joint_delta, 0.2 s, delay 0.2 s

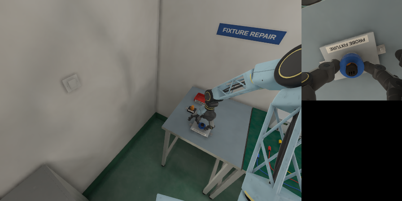R joints 20 41 26 107 -28 38 -26, 700 1 54, 0 0 -100, 65 76 0, 42, tips 0 -34 175, 30 94 176, 0 31 178, -30 94 177. Torso joints 479. Camera 21 223 838, 72 17 -67, 23 -97 0

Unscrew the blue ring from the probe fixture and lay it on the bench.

R576533609498388541132485t500517495i500500500m500475492r500500500
